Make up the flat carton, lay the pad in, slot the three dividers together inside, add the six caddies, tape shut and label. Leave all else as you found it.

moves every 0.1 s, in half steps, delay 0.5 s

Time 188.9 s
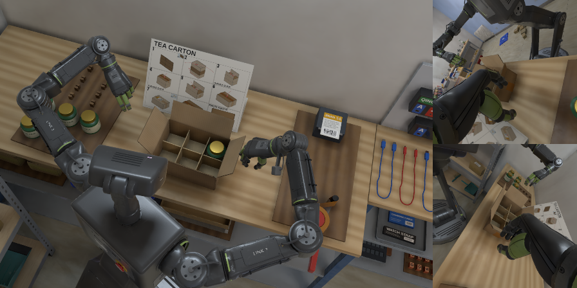C560 R549841429500600500408500540018t515530625i521563625m504563625r488564621l472566609e575801348 L429851498514599502447506584062t515492624i524415626m507414625r490460566l478461559e369810464

L429544506485458519500
L431554504490472513500
L442552503495486506500
L460542502
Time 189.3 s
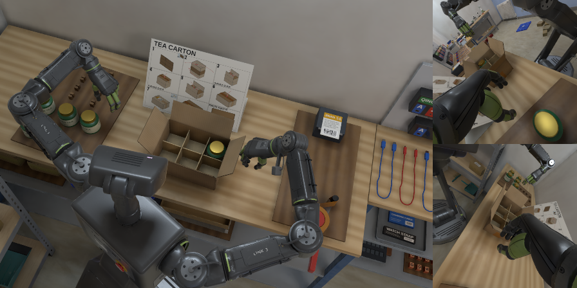C560 R549841429500600500408500540018t515530625i521563625m504563625r488564621l472566609e575801348 L414858500498599487417505555062t515492624i524415626m507414625r490460566l478461559e363812458

L480522500
hold
hold
hold
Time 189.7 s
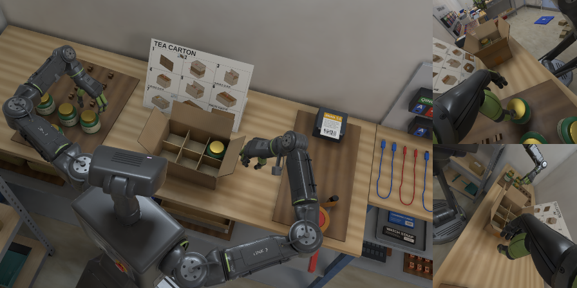C560 R549841429500600500408500540018t515530625i521563625m504563625r488564621l472566609e575801348 L400866501491597476405499531062t515492624i524415626m507414625r490460566l478461559e359812454

hold
hold
hold
L502496497
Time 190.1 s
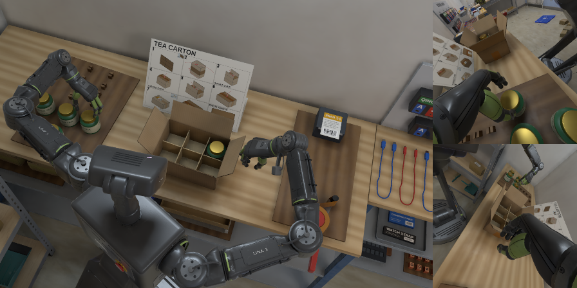C560 R549841429500600500408500540018t515530625i521563625m504563625r488564621l472566609e575801348 L394873501491596475404499529062t515492624i524415626m507414625r490460566l478461559e359812454

hold
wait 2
L501512496
L501524496
L501530496
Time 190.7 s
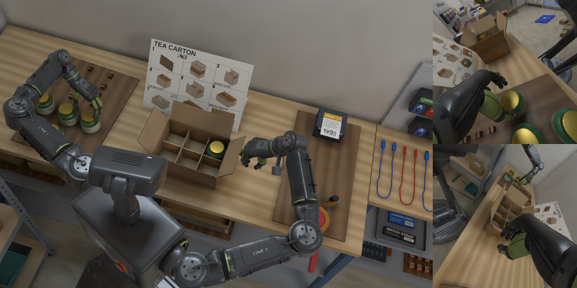C560 R549841429500600500408500540018t515530625i521563625m504563625r488564621l472566609e575801348 L395872501491596475404499529062t515492624i524415626m507414625r490460566l478461559e359812454

L501528498
L501516498500500500500
hold
hold
hold
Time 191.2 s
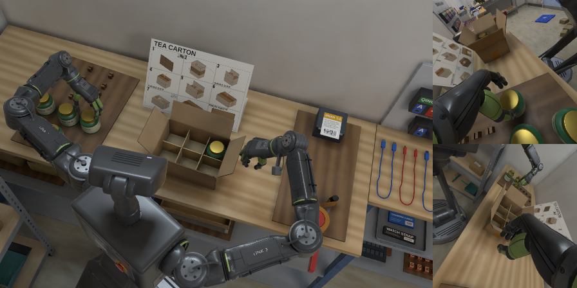C560 R549841429500600500408500540018t515530625i521563625m504563625r488564621l472566609e575801348 L395875501491596475404499529062t515492624i524415626m507414625r490460566l478461559e359812454

hold
Lt500493500i500505500m500506500
Lt500487500i500512500m500512500
Lm500512500
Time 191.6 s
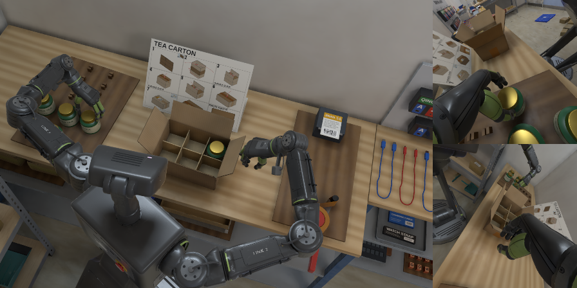C560 R549841429500600500408500540018t515530625i521563625m504563625r488564621l472566609e575801348 L395879501491596475404499529062t515492624i524415626m507414625r490460566l478461559e360813455

Lt500501500i500511500m500511500
Lt501495499i499500499m500502498r500500499
Lt501486498i499502499m499504498r500500497l501500498
Lt502477497i499502499m499503498
L501494496t501481497i499505499m500506498r500500497l501499497
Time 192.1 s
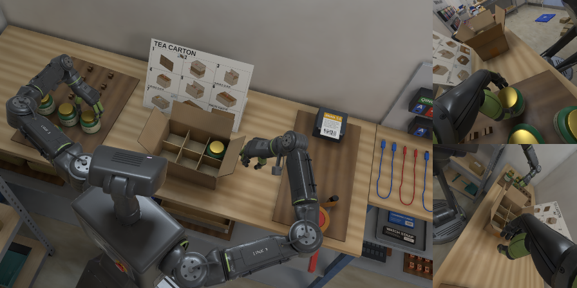C560 R549841429500600500408500540018t515530625i521563625m504563625r488564621l472566609e575801348 L395879501491596475404499529050t515486624i524421626m507421626r490460566l478461559e360813455

L501490496t501481497i499509499m500510498r500500497
L505470494500498500500t500483498r500500497l501500498
L517448488500494500500r500500497l500500498
L545428472500486500500t500483497r500500497l500500498e477504471
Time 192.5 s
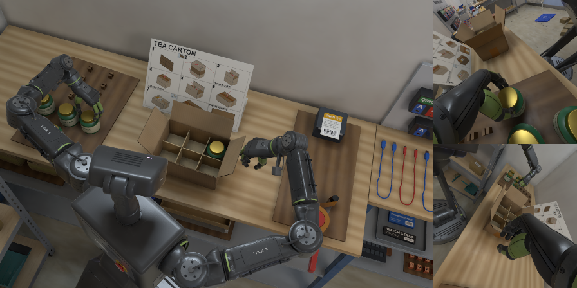C560 R549841429500600500408500540018t515530625i521563625m504563625r488564621l472566609e575801348 L395879501491596475404499529049t515486624i524422625m506422625r490460564l479461558e360813455

Re499504504 L573416453500478500500e470508464
L584414444500474500500t501481497r500499497l500499498
L587414444500472500500
L587418444498472499500
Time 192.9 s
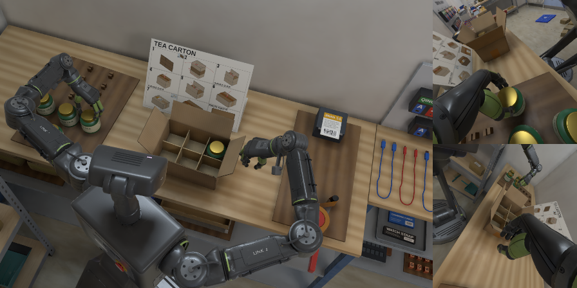C560 R549841429500600500408500540018t515530625i521563625m504563625r488564621l472566609e575801348 L396876501491596475404499528048t515485624i523422625m506422625r490460561l479460555e359812454

L589416445498472499500r499499499l500499498
L587416444500472500500
L588420442500472500500
L596434443498470499500r500498499
